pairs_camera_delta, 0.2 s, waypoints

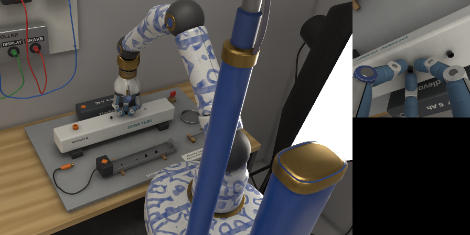R -176 -22 1406, -11 79 60, -92 -30 23, 12, tips 0 -15 147, 13 6 147, -11 6 147. Base. Camera 1797, 11 -78 -61

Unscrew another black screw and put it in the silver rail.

position x=+0 y=+0 z=+0 rotation rx=-3.1 ry=+23.0 rz=+17.7 grip=-1 thumb thumb_x=+0 thumb_y=+1 thumb_z=+0 index index_x=-1 index_y=+0 index_z=+0 middle middle_x=+0 middle_y=+0 middle_z=+0 | base forward=+0 left=+0 turn_left=+0.0
